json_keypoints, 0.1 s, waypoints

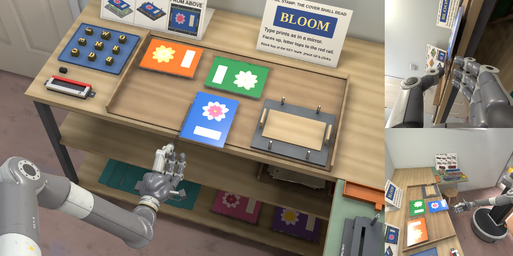R 738 -3 19, 100 0 0, 0 -19 -98, 19, tips 0 -22 176, 30 20 178, 0 20 178, -30 19 178. Base. Camera -32 -344 1303, 56 19 -81, 32 -95 -1
{"arm": {"points": [617.7, -3.2, 19.3, 737.7, 0.3, 38.0, 737.6, -7.1, -0.2], "thumb": [0.0, -22.0, 175.8], "index": [30.3, 19.7, 178.0], "middle": [0.0, 20.2, 177.9], "ring": [-30.3, 19.1, 178.2]}, "base": [0.0, 0.0, 0.000]}

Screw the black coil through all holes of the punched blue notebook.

{"arm": {"points": [618.1, -4.0, 19.6, 738.1, -3.5, 32.6, 738.0, -4.9, 5.3], "thumb": [0.0, -15.7, 175.8], "index": [30.3, 13.1, 178.0], "middle": [0.0, 13.6, 177.9], "ring": [-30.3, 12.6, 178.2]}, "base": [-0.4, 0.0, 0.000]}
